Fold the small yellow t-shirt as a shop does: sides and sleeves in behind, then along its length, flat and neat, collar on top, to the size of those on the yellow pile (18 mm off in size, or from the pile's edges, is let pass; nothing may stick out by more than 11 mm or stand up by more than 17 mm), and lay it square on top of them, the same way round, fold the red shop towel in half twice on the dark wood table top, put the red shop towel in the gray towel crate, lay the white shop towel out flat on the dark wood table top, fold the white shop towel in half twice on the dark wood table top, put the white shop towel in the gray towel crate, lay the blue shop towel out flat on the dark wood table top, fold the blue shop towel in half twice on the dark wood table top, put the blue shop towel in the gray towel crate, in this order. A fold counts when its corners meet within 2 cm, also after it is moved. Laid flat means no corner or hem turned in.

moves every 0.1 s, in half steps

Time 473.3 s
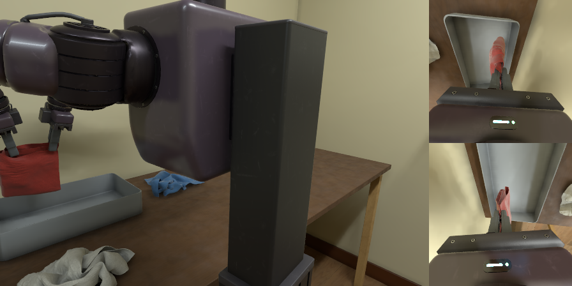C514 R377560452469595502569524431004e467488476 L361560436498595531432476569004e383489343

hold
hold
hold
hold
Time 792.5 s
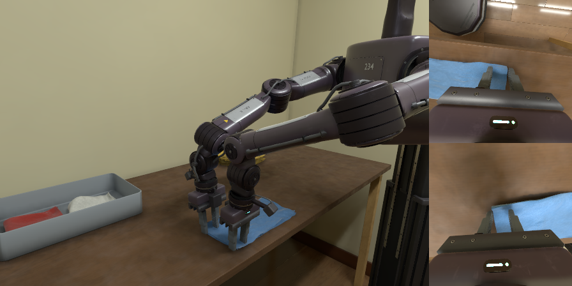C514 R499618440510599497571495571035e550519481 L518618422498599510429505430035e563516364

hold
hold
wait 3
R507500505 L502500500
R507502505 L502504500
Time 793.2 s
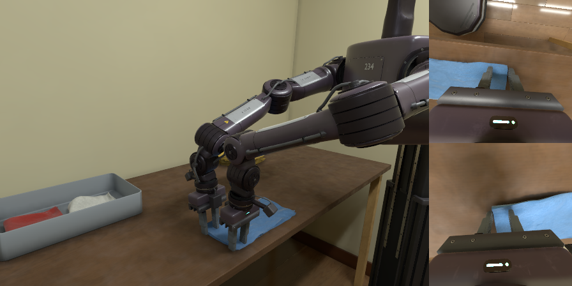C514 R499618440510599497571495570035e550519481 L518618422498599510429505430035e563516364

R507504505 L504506503
R507506505 L504504503
R507508505 L502506502
hold
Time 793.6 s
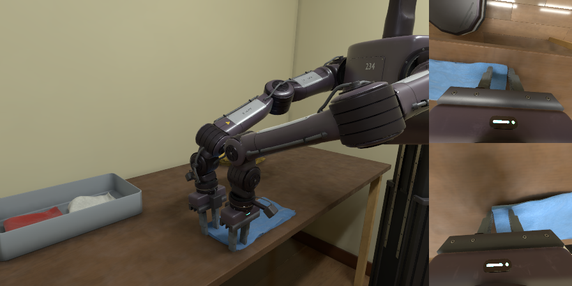C514 R499618440509600497571495570035e551520480 L518618422497599510429505430035e563517364

R507506505
hold
hold
R507506505500500500493 L502506502500500500493
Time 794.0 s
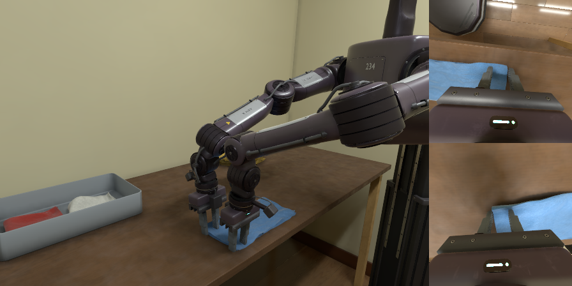C514 R499618440509600497571495571035e551520480 L518618422497600509429505430035e563517364

Re500506498
Re501506496
Re503506496 L502506502502500500504
R509506506500500498500e503504496
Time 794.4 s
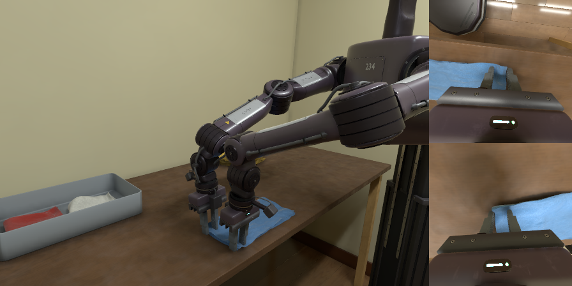C514 R499618440509600497571495570029e550520481 L518618422497599510429505430028e563517364

Re503504494
R509506506500500498493 L502506500500500500494
hold
R507506503500500500500 L502506500500500500493
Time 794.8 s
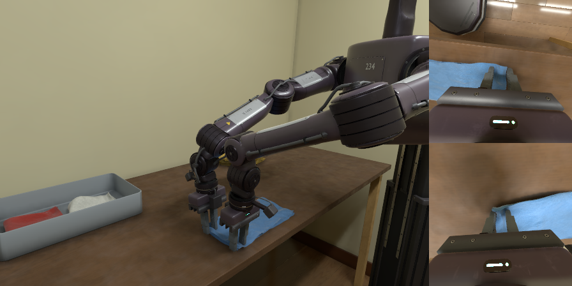C514 R499618440510600498571495570022e551520480 L518618422497599510429505430029e563517364

L502506502500500500504
hold
L502506500
R507506505500500500494 L502506500498498500494
hold
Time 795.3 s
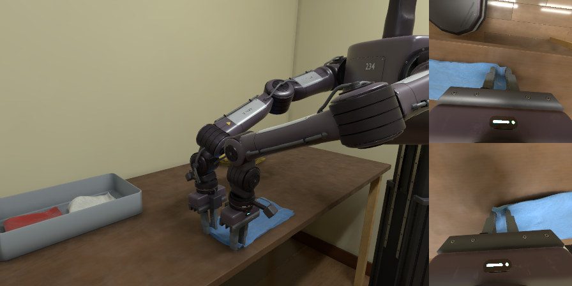C514 R499618440509600498571495570022e551519480 L518618422498599510429506429023e563517364

hold
L502506500500500502500
hold
hold
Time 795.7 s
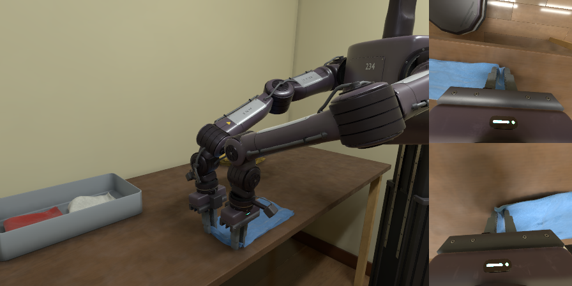C514 R499618440509600498571495570016e550519480 L518618422497599510429505429016e563517364

R506506503498500500494 L502506500500500500494
hold
L500508498498500500500
hold
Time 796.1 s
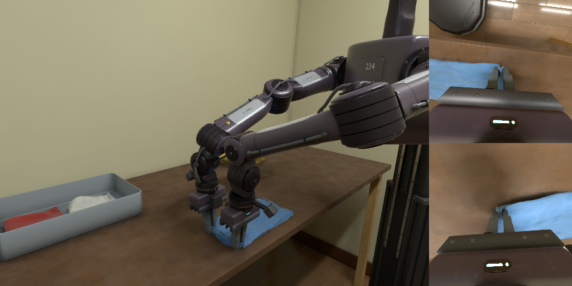C514 R499618440510600498571495570011e550519481 L518618422498599510429506429011e563517364

R506508501500498500496 L500508498498500500496
hold
R504508501498500500500
hold
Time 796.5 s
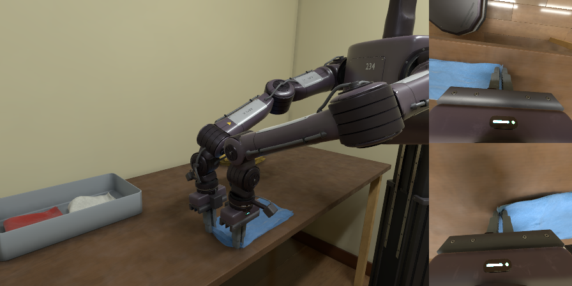C514 R499618440510600498571495571008e551520480 L518618422498599510429506430005e563517365

hold
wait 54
R506506501 L500506498
hold
R504504501 L500504498
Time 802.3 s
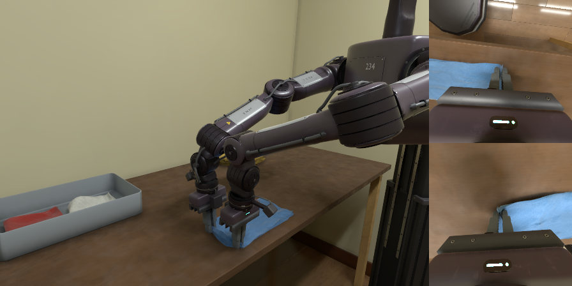C514 R499618440510600498571495570008e550519480 L518618422498599510429506430005e563517365

L502504498500500502500
R506504503 L502504498500500502495
hold
hold
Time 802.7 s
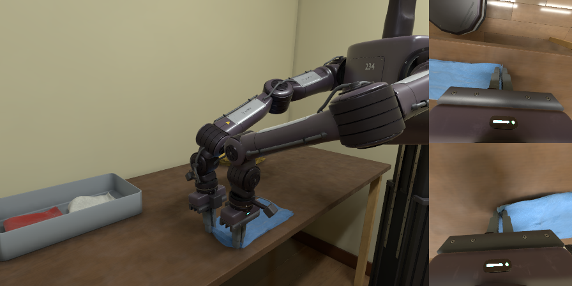C514 R499618440510600498571495571008e550519481 L518618422497599510429505430004e563517364

hold
hold
L502504498
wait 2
R509496506 L504494501
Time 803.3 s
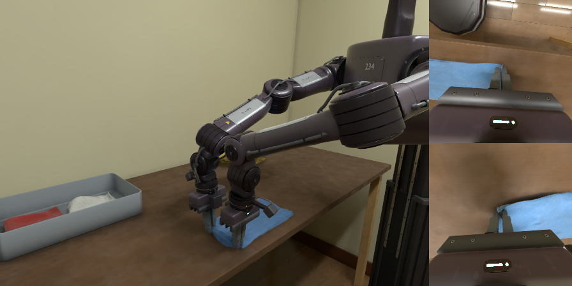C514 R499618440510599498571495571008e550519481 L518618422497599510429505430003e563517364

R511486508 L506484503
R512470512498500502500 L508470510498500502500
R515456515 L514460513497500504500
R519454518498500502500 L515456515
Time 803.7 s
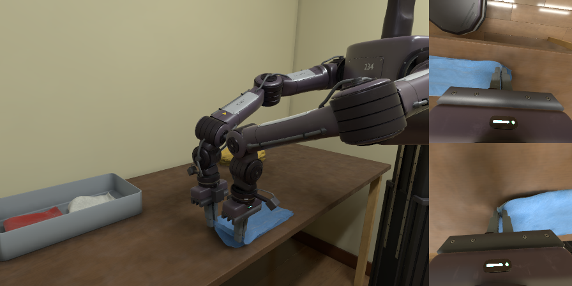C514 R500613442509600497571496571008e544513492 L520613423496600509429504430002e563514363

R521458516496500501500 L515458515498500502500
R519460516496500501500 L517462516498500502500
R519462518498500502500 L517464518497500504500
R521464520497500504500 L519466520497500504500
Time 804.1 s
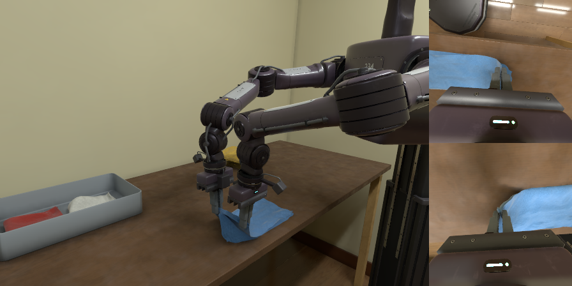C514 R504604445507600495571499571008e541508505 L523604427494600508429501430002e563511362

R522464523495500503500 L521466520497500504500
R524466523496500501500 L522466523497500506500e492482509
R524468525496500501500 L524468525495500505500e489482512
R526472525495498503500 L526470525495500503500e486474518
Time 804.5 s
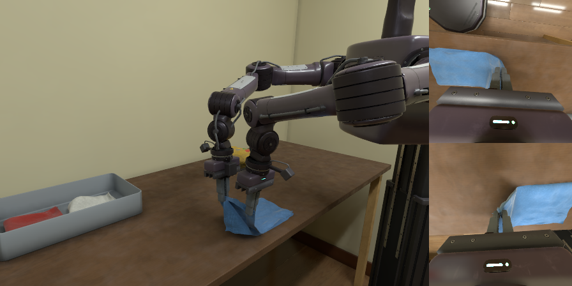C514 R509597450505599491571502571008e540504517 L527597431491599505429497430002e562508363

R528474526495500503500 L526474525497500504500e486466520
R528476526495500503500 L527476528497500504500e484462521
R527480528 L528480526495500503500
R529482528496500501500 L527482528497500504500e486474528
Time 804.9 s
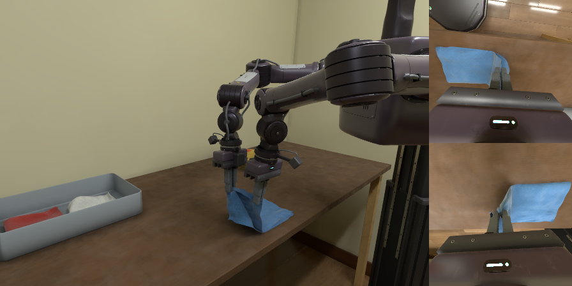C514 R514592456503599488570506571008e541502528 L533592437488599503429494430002e559501368

R531484530495500503500 L529484528497500504500e485466534
R531486530495500503500 L531484530497500506500e485470538
R531488530496500501500 L533488531497500506500e487478534
R526490525498500502500 L526492525e490484531
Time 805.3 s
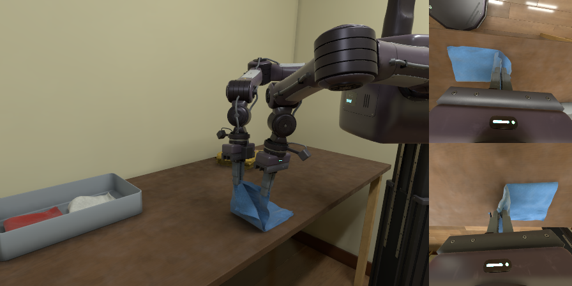C514 R521588462501599485570510570008e544500539 L539589443485599501430490430002e556494375

R521494518498500502500 L519496516498500502500e493486525
L511496508
R504500501
hold
